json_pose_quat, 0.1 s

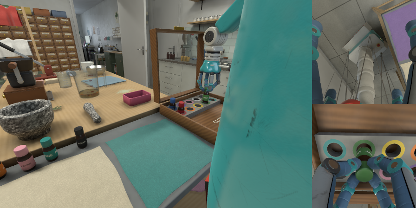R 227 -720 957, 0 0 -100, 91 41 0, 17, tips 0 -14 123, 15 0 123, 0 16 124, -16 0 123. L 323 327 1169, 0 1 -100, 100 -1 0, 126, tips 0 73 123, 73 0 123, 0 -73 123, -73 0 123. Base. Head -60 24. Camera 122 -80 1152, 46 -79 -41, -86 -51 0
{"right": {"position": [0.227, -0.720, 0.957], "rotation": [0.002, 0.541, 0.841, -0.001], "gripper": 0.017, "thumb": [0.000, -0.014, 0.123], "index": [0.015, 0.000, 0.123], "middle": [0.000, 0.016, 0.124], "ring": [-0.016, 0.000, 0.123]}, "left": {"position": [0.323, 0.327, 1.169], "rotation": [0.003, -0.712, -0.702, -0.003], "gripper": 0.126, "thumb": [0.000, 0.073, 0.123], "index": [0.073, 0.000, 0.123], "middle": [0.000, -0.073, 0.123], "ring": [-0.073, 0.000, 0.123]}, "base": [0.000, 0.000, 0.000], "head": [-1.041, 0.420]}

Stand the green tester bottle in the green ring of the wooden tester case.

{"right": {"position": [0.226, -0.719, 0.952], "rotation": [0.002, 0.541, 0.841, 0.000], "gripper": 0.002, "thumb": [0.000, -0.002, 0.116], "index": [0.003, 0.001, 0.117], "middle": [0.000, -0.003, 0.114], "ring": [-0.005, 0.001, 0.118]}}
